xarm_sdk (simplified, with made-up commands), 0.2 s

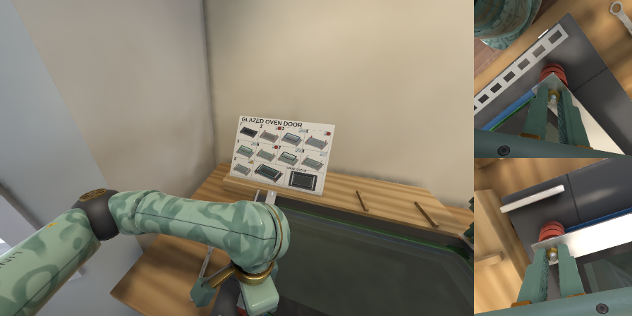R 463 -651 131, 0 0 -100, -90 43 0, 13. L 338 -22 130, 1 1 -100, 95 30 1, 13. Base. Head 0 30. Camera 197 -1 536, 87 0 -50, 0 -100 0
right.set_servo_cartesian([463.1, -651.3, 131.3, 179.8, -0.1, -115.5])
right.set_gripper_position(98)
left.set_servo_cartesian([337.6, -22.3, 130.4, 179.4, -0.6, 107.6])
left.set_gripper_position(98)
base.move(0.0, 0.0, 0.0)
head.move(0.1, 30.0)

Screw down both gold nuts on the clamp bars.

right.set_servo_cartesian([463.6, -650.7, 131.8, 180.2, 0.2, -138.6])
right.set_gripper_position(89)
left.set_servo_cartesian([337.1, -22.5, 130.0, 179.7, -0.4, 84.7])
left.set_gripper_position(84)
base.move(0.0, 0.1, 0.0)
